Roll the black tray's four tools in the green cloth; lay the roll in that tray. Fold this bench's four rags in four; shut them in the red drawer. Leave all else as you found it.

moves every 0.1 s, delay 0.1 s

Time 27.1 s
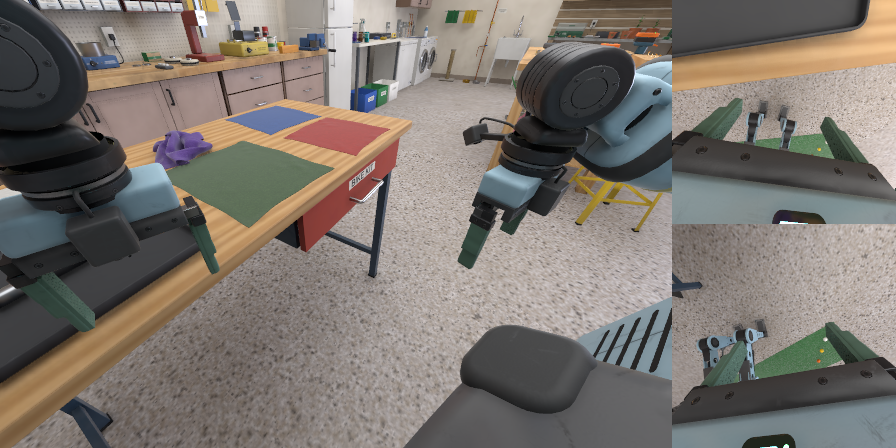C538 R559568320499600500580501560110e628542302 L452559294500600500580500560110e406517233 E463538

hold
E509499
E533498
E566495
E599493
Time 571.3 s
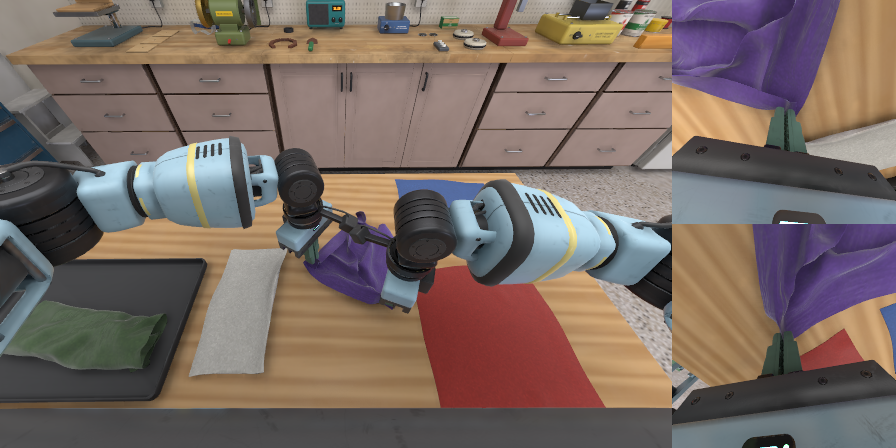C548 R526614303496600501534500594003e605563290 L488615329504600498447501415003e415552300 E500549

R501473505501500501500 L497471498499494499500
R501472507501499501500 L496471497499493499500e492483498
R502472509501498501500 L495470497500491498500
R503470512502495501500 L494470496502490497500
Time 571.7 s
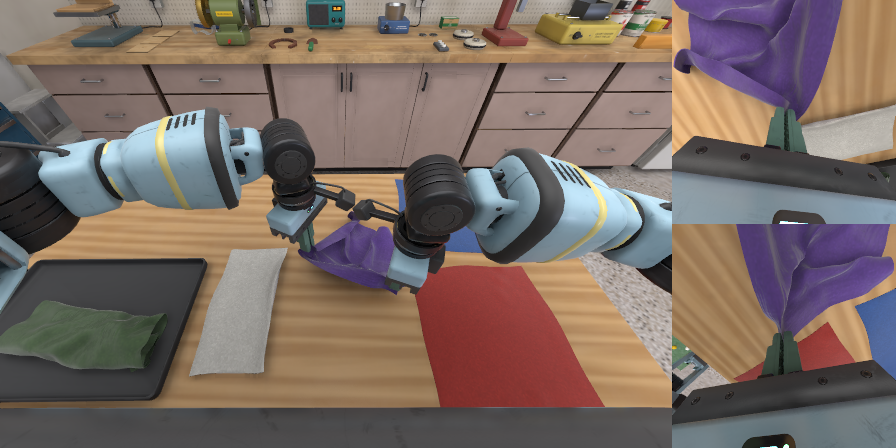C548 R527601306495600503532499595003e605557291 L486601328507600499458502409003e411546299 E500549

R503469513503493501500 L493470495502489497500
R503467514504492501500 L492467496503488497500
R504468514505491501500 L493468495503488497500
R503469512505492501500 L494469495503489497500
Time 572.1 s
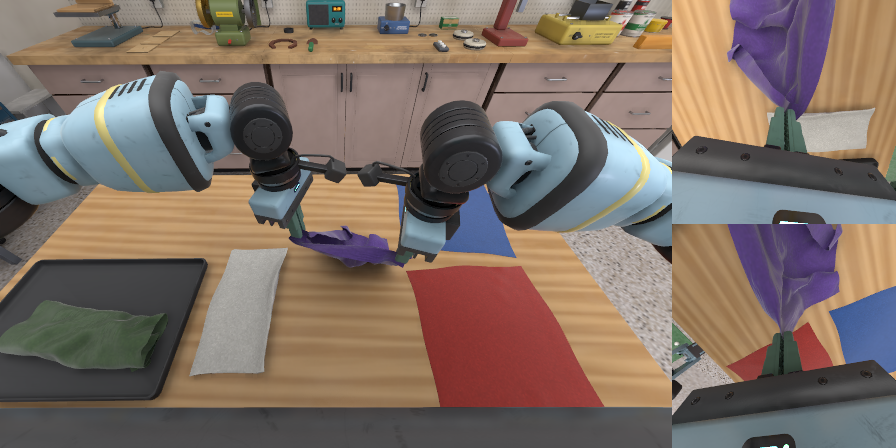C548 R529587312492599509520493598003e607550291 L483587325511599505474508404003e405540297 E500549

R502470510505493501500e502481500 L495471495504490498500e491482494
R502469509506493500500 L496470495505491499500
R502468508507494500500 L497468494506491499500
R501468507507494500500 L498468493506491499500
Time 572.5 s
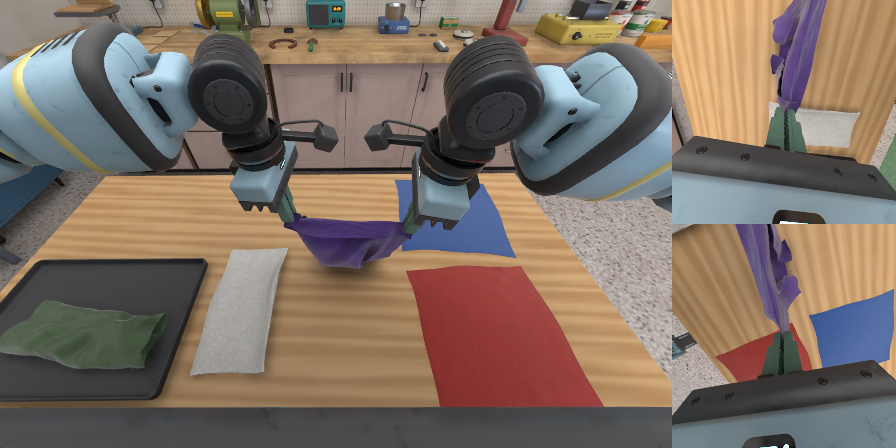C548 R529575316491598516512485598003e607543291 L481576323512598514487515402003e401532294 E500549

R501468507508495500500 L498469493507492499500
R501470506508495500500 L498471494507493498500
R501474505507496500500 L499474495507494498500
R501479504505497500500 L499479496506495499500e499484495
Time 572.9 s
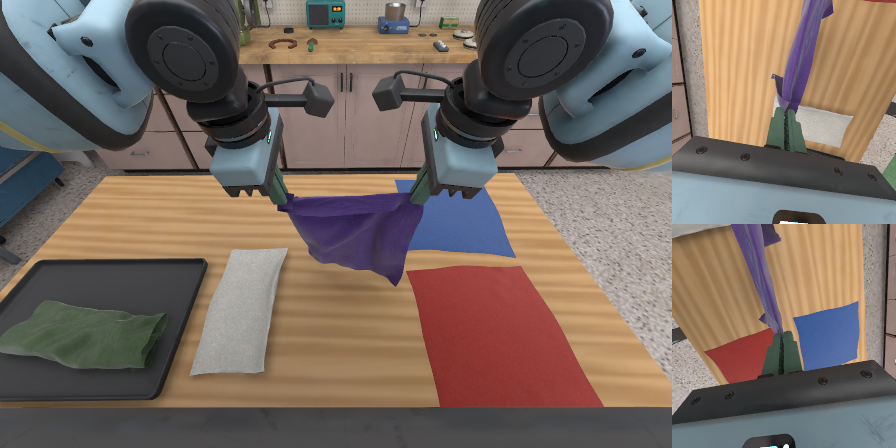C548 R530562318489596526504474596003e607537291 L480563321513596525498526403003e399526292 E500549

R501485503504498500500 L499485497504497500500
R501492502 L500492498502498500500
R500498501501499500500
R500500500
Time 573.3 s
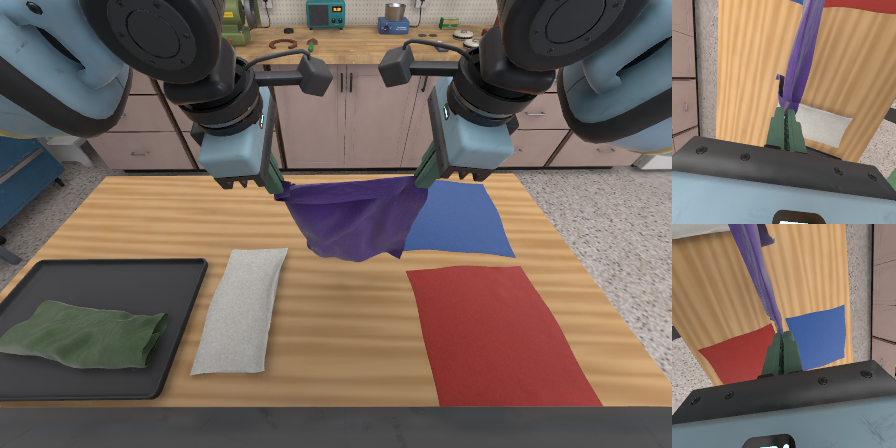C548 R530558319488595530502470595003e607535291 L480559320512595530502530405003e399522291 E500549

hold
hold
hold
hold
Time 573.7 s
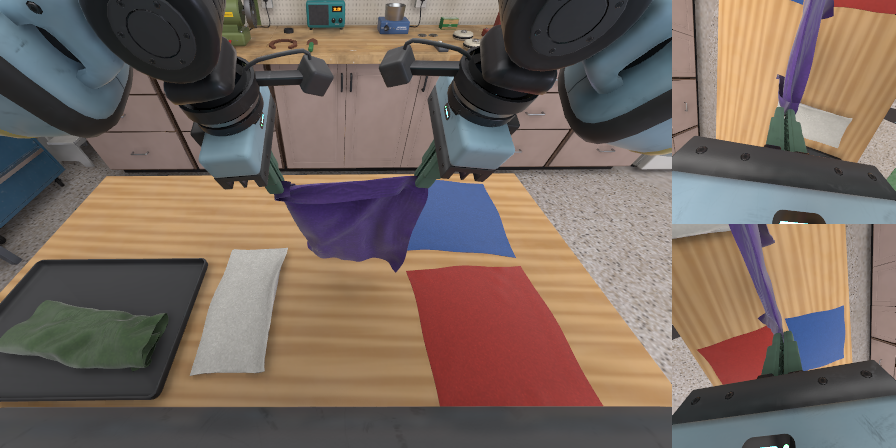C548 R530558319488595530502470595003e607535291 L480559320512595530502530405003e399522291 E500549

hold
hold
hold
hold
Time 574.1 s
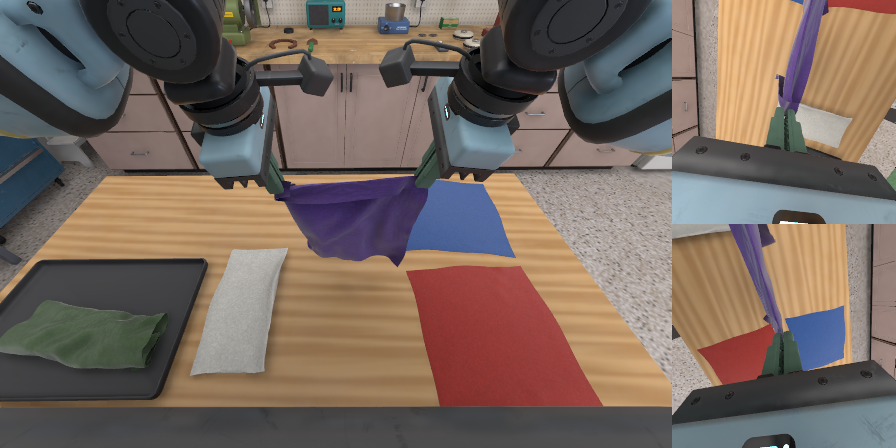C548 R530558319488595530502470595003e607535290 L480559320512595530502530404003e399522291 E500549

hold
hold
hold
hold
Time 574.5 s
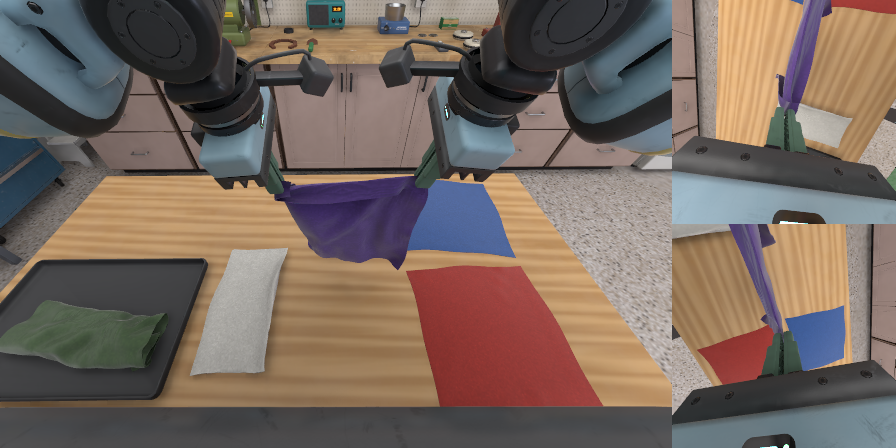C548 R530559319488595530502470595003e607535290 L480559320512595530502530404003e399522291 E500549

hold
hold
hold
hold
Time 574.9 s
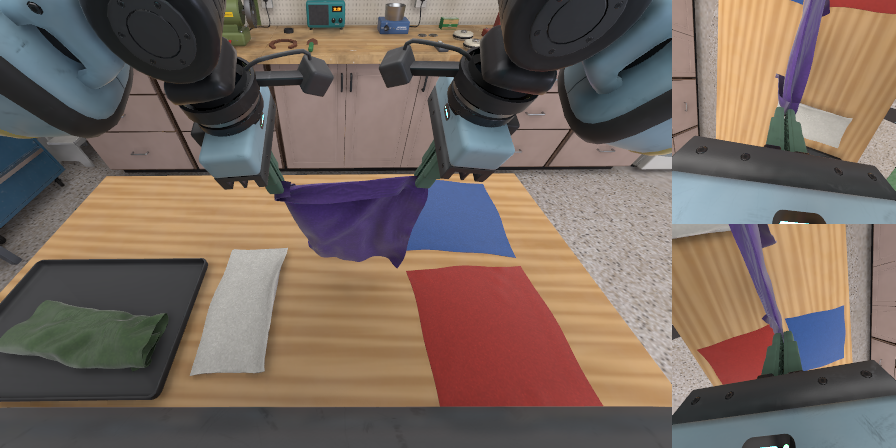C548 R530559319488595530502470595003e607535290 L480559320512595530502530404003e399522291 E500549

hold
hold
hold
hold
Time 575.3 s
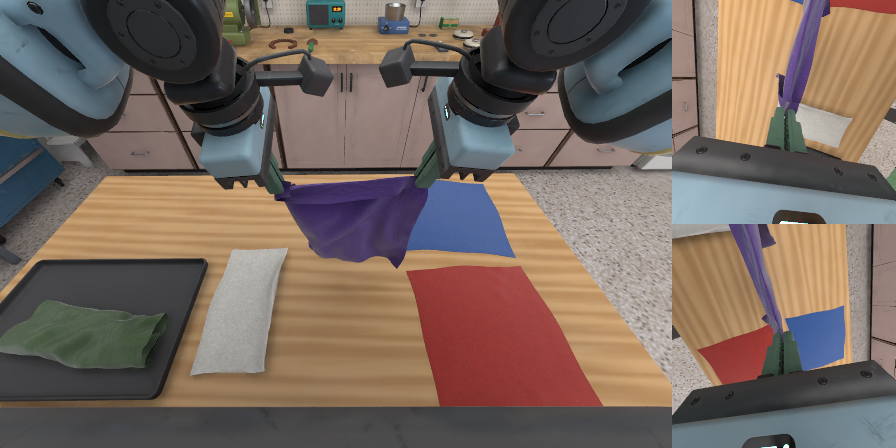C548 R530558319488595530502470595003e607535291 L480559320512595530502530404003e399522291 E500549

hold
hold
hold
hold
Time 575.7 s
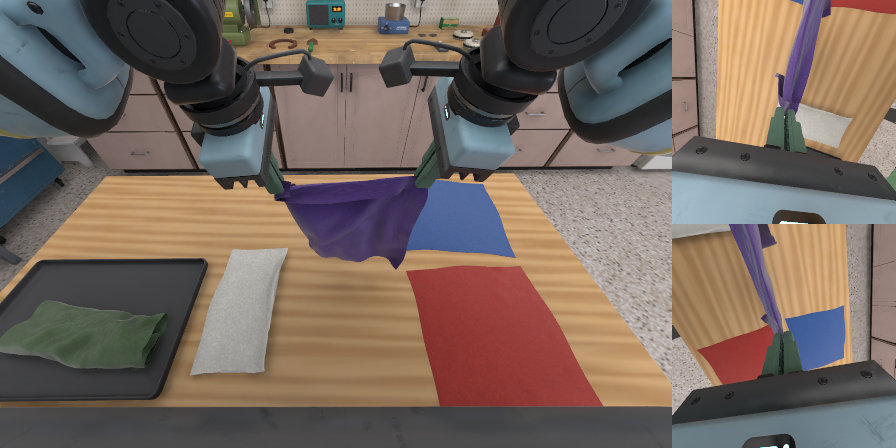C548 R530558319488595530502470595003e607535291 L480559320512595530502530404003e399522291 E500549

hold
hold
hold
hold
